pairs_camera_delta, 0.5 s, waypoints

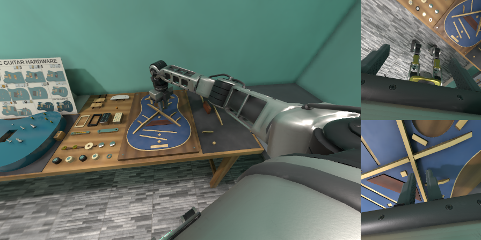R -90 -65 650, 0 70 72, 68 -52 51, 20. L -351 -146 132, 0 69 72, 86 -37 35, 110. Base. Head -31 46. Camera 492, 0 -69 -72

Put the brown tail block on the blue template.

R: position x=+177 y=-44 z=+12 rotation rx=+0.4 ry=+16.2 rz=+16.6 | L: position x=+0 y=+0 z=+0 | base forward=+0 left=+0 turn_left=+0.0 | head pan=+0.1 tilt=-0.1
